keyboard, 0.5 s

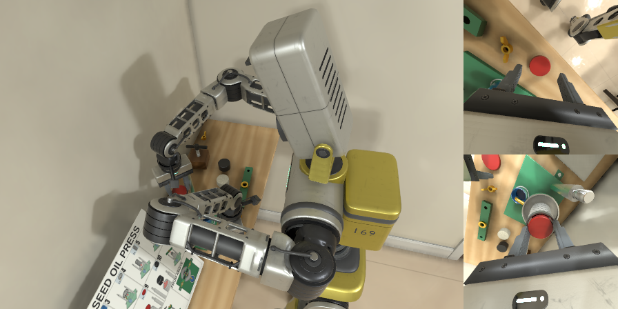R -235 868 655, 0 100 0, -88 0 -48, 48. L -64 1000 564, 0 100 0, 24 0 -97, 72. Base. Camera 1049, -5 74 68, 100 7 0

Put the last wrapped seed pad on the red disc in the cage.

R> d4 r4 w2 z12
